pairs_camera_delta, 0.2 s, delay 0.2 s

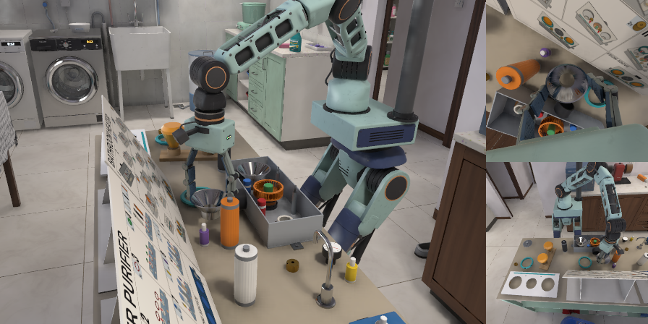R -76 76 957, -3 91 41, -89 -21 41, 91. Base. Camera 1361, 2 -91 -41

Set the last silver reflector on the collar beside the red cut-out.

position x=+50 y=-66 z=-37 rotation rx=+0.0 ry=-3.8 rz=-1.9 grip=-5
